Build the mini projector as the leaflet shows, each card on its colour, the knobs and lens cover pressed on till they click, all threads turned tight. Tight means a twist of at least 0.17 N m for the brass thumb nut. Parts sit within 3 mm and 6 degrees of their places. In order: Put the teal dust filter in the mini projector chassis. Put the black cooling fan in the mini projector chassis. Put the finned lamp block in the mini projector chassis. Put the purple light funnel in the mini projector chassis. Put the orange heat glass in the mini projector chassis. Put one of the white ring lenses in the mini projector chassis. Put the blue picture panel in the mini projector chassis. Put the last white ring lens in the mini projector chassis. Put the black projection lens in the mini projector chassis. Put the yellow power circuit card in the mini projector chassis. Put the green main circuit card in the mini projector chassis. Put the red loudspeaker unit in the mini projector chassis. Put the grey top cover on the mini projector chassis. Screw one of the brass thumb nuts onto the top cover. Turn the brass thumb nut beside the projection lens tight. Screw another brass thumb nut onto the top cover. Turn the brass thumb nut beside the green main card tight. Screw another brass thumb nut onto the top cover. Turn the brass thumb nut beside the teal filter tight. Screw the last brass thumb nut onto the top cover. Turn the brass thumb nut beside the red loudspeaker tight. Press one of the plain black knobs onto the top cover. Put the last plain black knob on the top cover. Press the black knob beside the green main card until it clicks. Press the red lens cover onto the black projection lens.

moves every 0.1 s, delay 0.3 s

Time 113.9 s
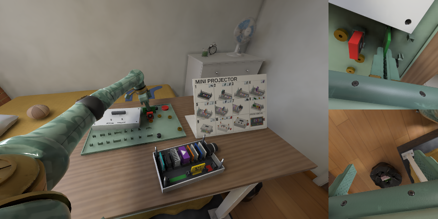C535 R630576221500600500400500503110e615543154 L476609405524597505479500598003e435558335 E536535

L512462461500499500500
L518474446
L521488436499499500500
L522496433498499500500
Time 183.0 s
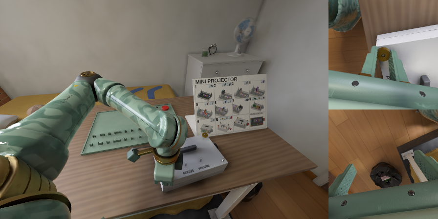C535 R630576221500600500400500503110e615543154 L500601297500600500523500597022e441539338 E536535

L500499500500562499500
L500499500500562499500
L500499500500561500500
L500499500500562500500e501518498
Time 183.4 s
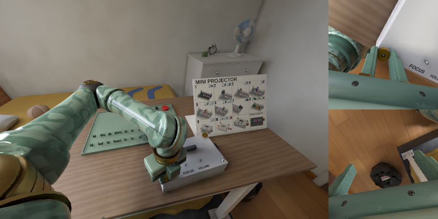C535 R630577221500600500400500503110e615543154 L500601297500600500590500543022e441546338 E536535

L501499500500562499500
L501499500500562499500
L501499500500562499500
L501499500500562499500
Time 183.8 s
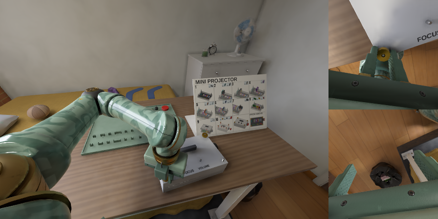C535 R630577221500600500400500503110e615543154 L500601297500600500590500456022e441552338 E536535

L501499500500561499500e501519495
L501499500500562499500
L500500500500562499500
L500499500500557499500
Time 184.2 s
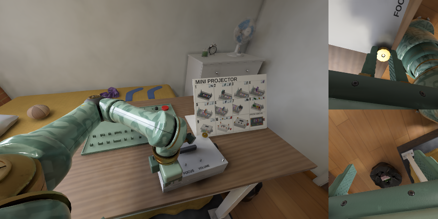C535 R630576221500600500400500503110e615543154 L500601297500600500523500403022e441558336 E536535

L500499499500537500500
L500499499500515500500
hold
hold
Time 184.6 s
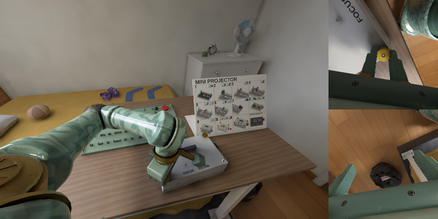C535 R630577221500600500400500503110e615543154 L500601297500600500443500418022e441566334 E536535

L500499499500476500511e500497501
L500499499500453500500
L500499499500442500500
L500499499500441500500
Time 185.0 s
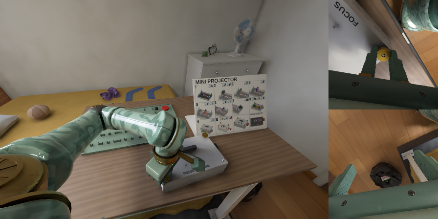C535 R630577221500600500400500503110e615543154 L500601297500600500441500420022e442567334 E536535

L500499500500441500500
L500499500500442500500e499486504
L500500500500442500500
L499500500500442500500
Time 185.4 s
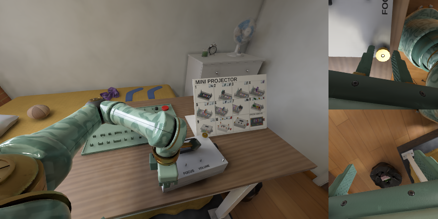C535 R630577221500600500400500503110e615543154 L500601297500600500519500402033e441561336 E536535

L500499500500442500500
L499499499500442500500
L500499500500442500500e500487501
L500500500500442500500
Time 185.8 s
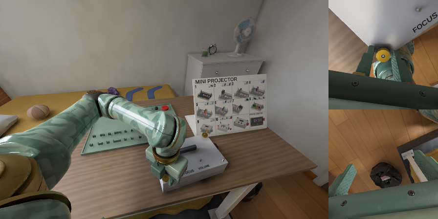C535 R630576221500600500400500503110e615543154 L500601297500600500586500449033e441554337 E536535

L500500500500442500500
L499500500500441500500
L499499500499442500500
L500499499499442500500
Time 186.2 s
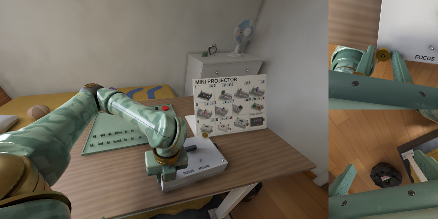C535 R630577221500600500400500503110e615543154 L500602297500600500595500530033e441548338 E536535

L500499499500442500500e502489501
L500499500500442500500
L499500500500442500500
L499499500500442500500
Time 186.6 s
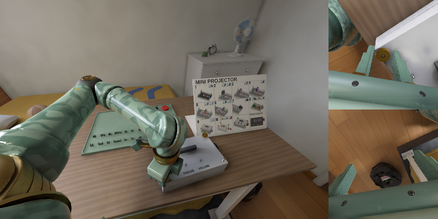C535 R630577221500600500400500503110e615543154 L500602297500600500540500591033e441542338 E536535

L500499499500442500500
L500499500499442500500
L500500500499442500500
L500500500500446500467e502491499
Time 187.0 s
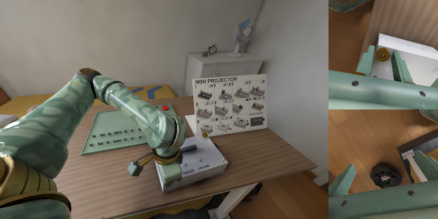C535 R630576221500600500400500503110e615543154 L500601297501600500458500591033e441536338 E536535

L500499499500465500500
hold
L499499499500498500500
L499499499500504500500
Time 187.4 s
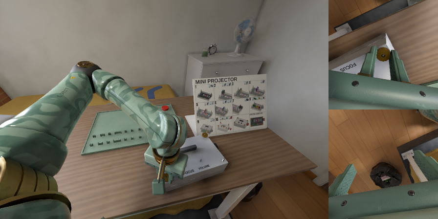C535 R630577221500600500400500503110e615543154 L500601297500600500406500535024e442531338 E536535

L499499499500525500500
L500499499500548500500
L500499499500559500500
L499499499500562500500
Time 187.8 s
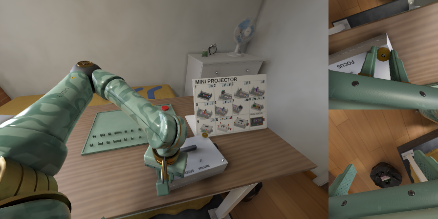C535 R630577221500600500400500503110e615543154 L500601297500600500406500535023e442531338 E536535

L499499499500562500500
L499499499500562500500e498516501
L499499499500562500500
L499499500500561500500
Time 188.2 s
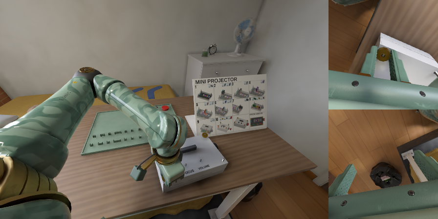C535 R630577221500600500400500503110e615543154 L500602297500600500464500593023e442536338 E536535

L500499500500562500500
L500499500500562500500
L500499500500562500500
L500499500500562500500
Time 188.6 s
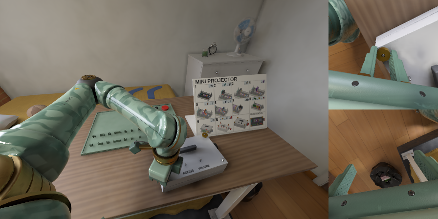C535 R630576221500600500400500503110e615543154 L500601297500600500550500587023e441542338 E536535

L500499500500561499500e499519497
L500499500500562499500
L500499500500562499500
L501499500500562499500
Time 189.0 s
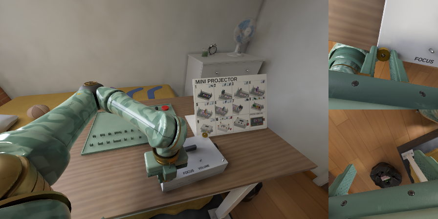C535 R630576221500600500400500503110e615543154 L500601297500600500599500515023e441547338 E536535

L501499500500561499500
L501499500500561499500
L501499500500562499500e501519496
L501499499500562499500
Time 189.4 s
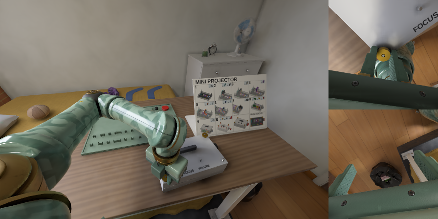C535 R630577221500600500400500503110e615543154 L500602297500600500573500432023e441554337 E536535

L500499499500561499500
L500499500500558499500
L500499499500537500500
L500499499500514500500
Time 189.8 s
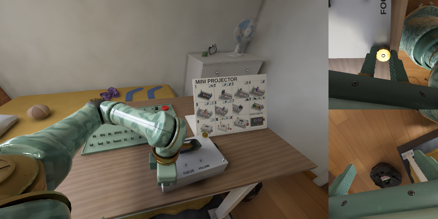C535 R630576221500600500400500503110e615543154 L500601297500600500493500400023e441561336 E536535

hold
hold
hold
hold
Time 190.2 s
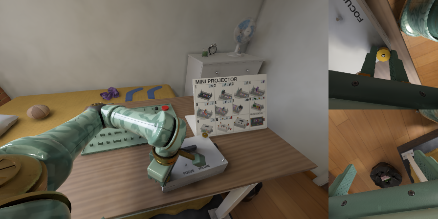C535 R630576221500600500400500503110e615543154 L500602297500600500451500413023e441565334 E536535

L500499499500475500510e500496501
L500499499500450500500
L500499500500439500500
L500500500500438500500
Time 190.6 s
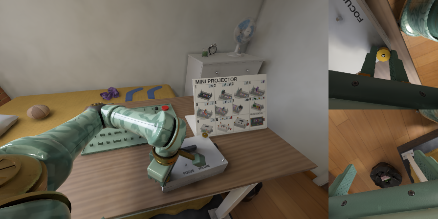C535 R630577221500600500400500503110e615543154 L500602297500600500454500411023e441565334 E536535

L500500500500438500500e499484504
L500499500500438500500
L499499500500438500500
L499499500500439500500
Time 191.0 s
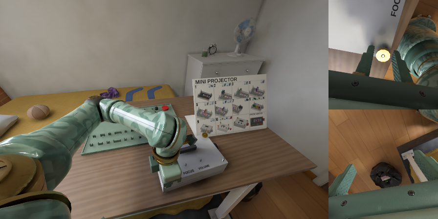C535 R630577221500600500400500503110e615543154 L500602297500600500538500407033e441559336 E536535

L499500499500438500500e500487502
L500500499500439500500
L500500500500438500500
L500499500500438500500
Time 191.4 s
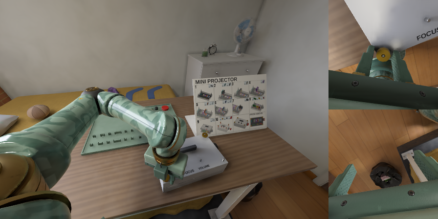C535 R630577221500600500400500503110e615543154 L500601297500600500596500472033e441552338 E536535

L499499500499438500500
L499499499499439500500
L500499500500438500500e501489500
L500500500500438500500
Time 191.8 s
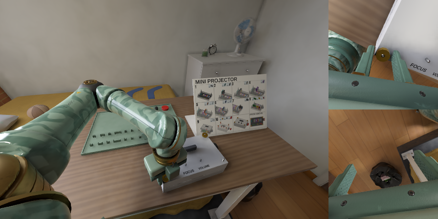C535 R630577221500600500400500503110e615543154 L500602297500600500582500557033e441546338 E536535

L500500499500438500500
L499499500500439500500
L499499500500439500500
L500499500499438500500
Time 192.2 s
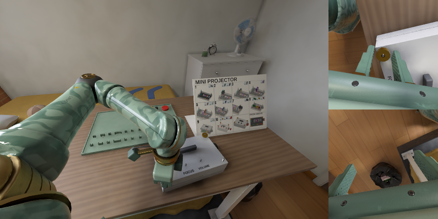C535 R630577221500600500400500503110e615543154 L500602297500600500507500600033e441541338 E536535

L500499499499438500500
L500500500500442500493
L500500500500464500500
L500499500500486500500
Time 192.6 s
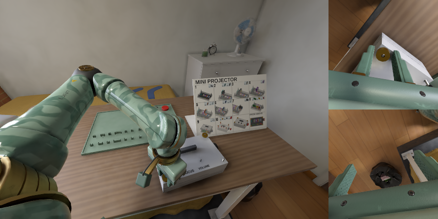C535 R630577221500600500400500503110e615543154 L500602297500600500426500568033e442534338 E536535

L499499499500498500493
hold
L499500499500500500493
hold
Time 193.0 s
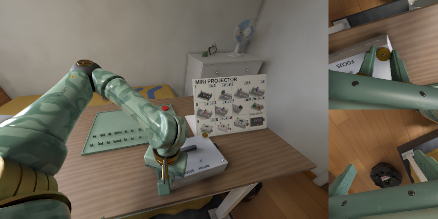C535 R630577221500600500400500503110e615543154 L500602297500600500404500529023e443530338 E536535

hold
L500500500500505500500
L500500500500525500500e497510502
L499500500500547500500
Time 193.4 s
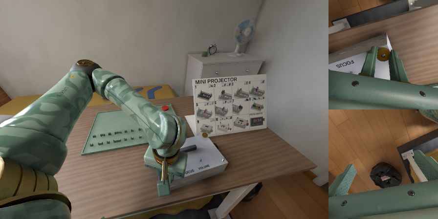C535 R630577221500600500400500503110e615543154 L500602297500600500404500529022e443530338 E536535

L499500500500559500500
L500500500500562500500
L500500500500562500500
L500500500500562500500
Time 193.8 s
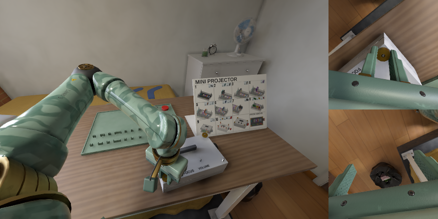C535 R630577221500600500400500503110e615543154 L500602297500600500427500568022e442533338 E536535

L500500500500562500500
L500500500500562500500
L500500500500562500500e498517500
L500500500500562500500
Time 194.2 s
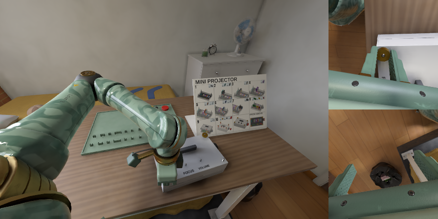C535 R630577221500600500400500503110e615543154 L500602297500600500508500600022e441538338 E536535

L500500500500562500500
L500500499500561500500
L500500499500561500500
L500500499500562500500
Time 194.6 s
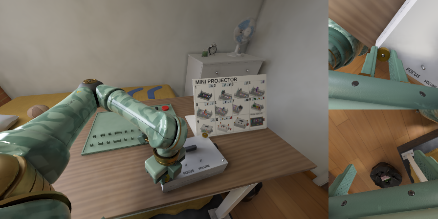C535 R630577221500600500400500503110e615543154 L500602297500600500583500556022e441545338 E536535

L500500499500563500500e499518499
L500500499500562500500
L500500499499562500500
L500500499499562500500
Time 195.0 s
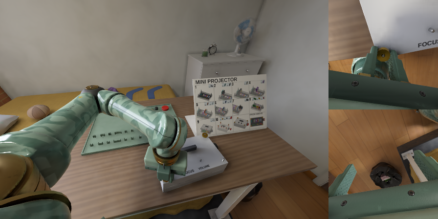C535 R630577221500600500400500503110e615543154 L500602297500600500596500470022e441550338 E536535

L500500499500561499500e500520495
L500500499500562499500
L500500499499562499500
L500500499499562500500
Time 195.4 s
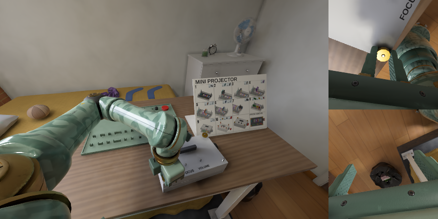C535 R630577221500600500400500503110e615543154 L500602297500600500537500407022e441557337 E536535

L500500499500562500500e503520494
L500500499500559500500
L500500499500538500500
L500500500500515500500
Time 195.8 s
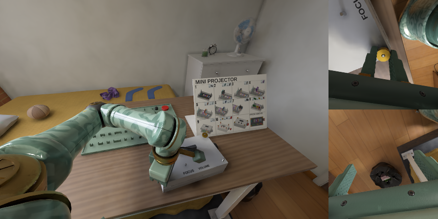C535 R630577221500600500400500503110e615543154 L500602297500600500452500412024e441564335 E536535

hold
L500500500500500500504
L500500500500502500500
L500500500500515500500
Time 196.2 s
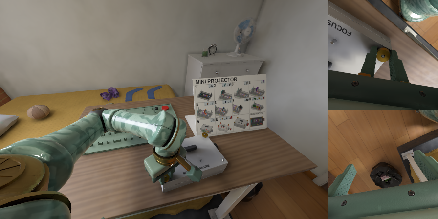C535 R630577221500600500400500503110e615543154 L500602297500600500418500443023e442569333 E536535

L500500500500526500500
L500500500500521500500
hold
hold
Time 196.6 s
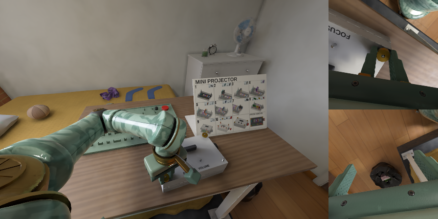C535 R630577221500600500400500503110e615543154 L500602297500600500411500455023e442570333 E536535

hold
L500500500500479500510
L500500500500457500500e498490503
L500500500500447500500
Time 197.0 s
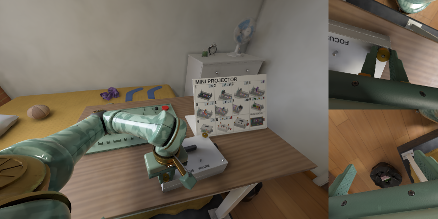C535 R630577221500600500400500503110e615543154 L500602297500600500406500466023e442571333 E536535

L499499499500447500500
L499499500500447500500
L500499500500446500500e499486504
L500500500500445500500
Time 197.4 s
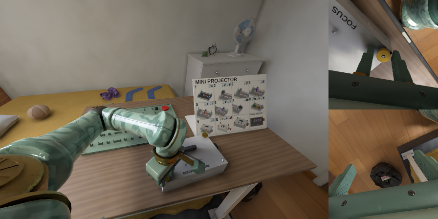C535 R630577221500600500400500503110e615543154 L500602297500600500441500419033e442568334 E536535

L499500499500449500493
L499499500500468500500
L500499499500488500493
hold
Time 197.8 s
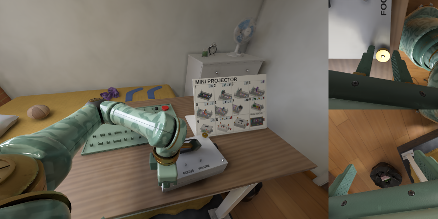C535 R630577221500600500400500503110e615543154 L500602297500600500515500401032e441561336 E536535

hold
hold
L500500499500501500493
L500500499500501500504
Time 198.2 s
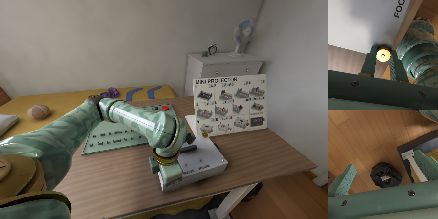C535 R630577221500600500400500503110e615543154 L500602297500600500534500406023e441558336 E536535

L500500499500510500500
L500500499500526500500
L500500499500538500500
L500500499500542500504e501515497
L500500499500534500500
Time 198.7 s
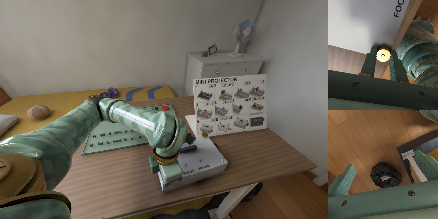C535 R630577221500600500400500503110e615543154 L500602297500600500530500405023e441558336 E536535

L500500499499517500500
hold
L499500499500500500504
hold
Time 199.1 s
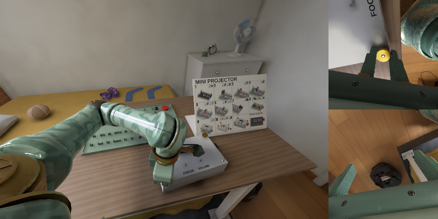C535 R630577221500600500400500503110e615543154 L500602297500600500478500402023e441563335 E536535

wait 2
L499500499500514500500
L499499499500527500500
L500499499500523500500
hold
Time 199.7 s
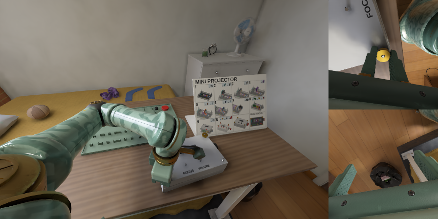C535 R630577221500600500400500503110e615543154 L500602297500600500474500403022e441563335 E536535

L500500499
hold
L500500499500501500511
hold
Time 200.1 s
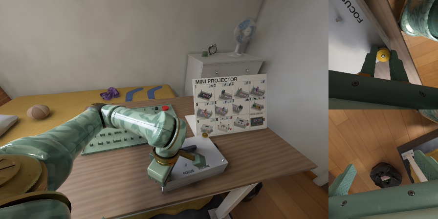C535 R630577221500600500400500503110e615543154 L500602297500600500450500413023e442565335 E536535

hold
hold
L499497501
L499487502
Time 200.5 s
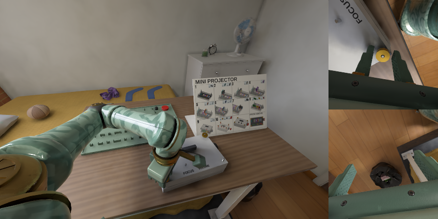C535 R630577221500600500400500503110e615543154 L500602297500600500450500414034e442565335 E536535

L499476505500495500500
L498475521500477500500
L497480539500457500500
L495488550499446500500e470483498
L495495554500444500503
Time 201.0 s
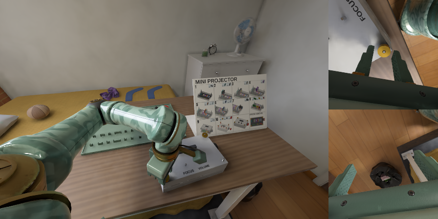C535 R630577221500600500400500503110e615543154 L500597298500600500452500413034e442560336 E536535

L495499554500445500500
L495500555501444500500
L495500555501444500500
L495500556501444500500
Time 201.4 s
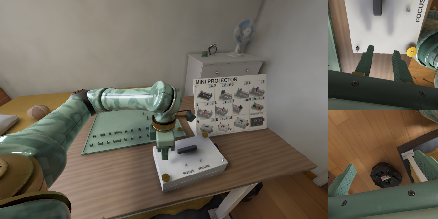C535 R630577221500600500400500503110e615543154 L499591317500600499519499402037e431552336 E536535

L495500556501444500500
L495500556501443501500
L495500556501443501500
L495500555501444500500
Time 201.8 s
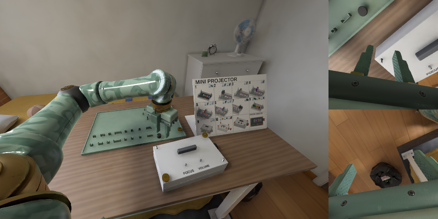C535 R630577221500600500400500503110e615543154 L497591340500600499584499446037e426548335 E536535

L495500554501445500500
L495500555501444500500
L496501555501444500500
L496505553501445501500
